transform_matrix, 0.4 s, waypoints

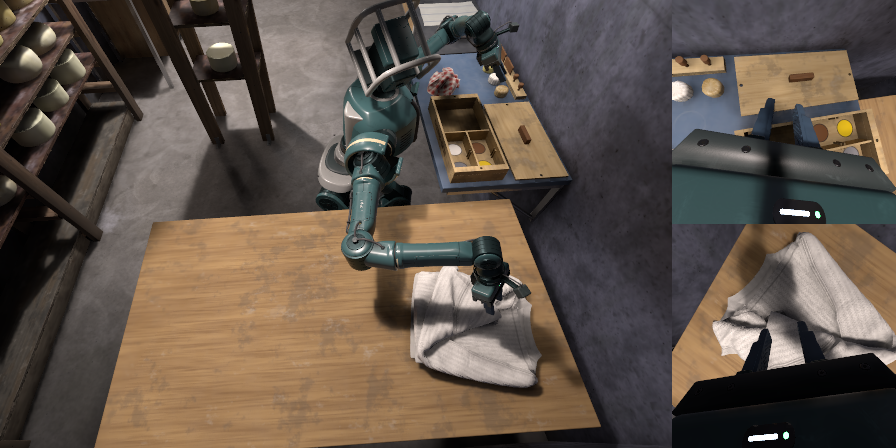R 457 -548 169, 40 -17 -90, -38 -92 0, 38. L 409 248 296, 65 0 -76, -1 -100 0, 26. Base. Camera 156 -938 1060, -16 50 -85, 96 27 -3
right matrix: 0.832 -0.381 0.404 0.457 -0.343 -0.925 -0.165 -0.548 0.436 -0.001 -0.900 0.169; gripper: 0.038
left matrix: 0.760 -0.007 0.650 0.409 -0.007 -1.000 -0.001 0.248 0.650 -0.004 -0.760 0.296; gripper: 0.026
base: 0.000 0.000 0.000

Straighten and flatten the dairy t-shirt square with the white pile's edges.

right matrix: 0.839 -0.354 0.413 0.462 -0.316 -0.935 -0.158 -0.557 0.443 0.002 -0.897 0.171
left matrix: 0.760 -0.007 0.650 0.409 -0.007 -1.000 -0.001 0.248 0.650 -0.004 -0.760 0.297
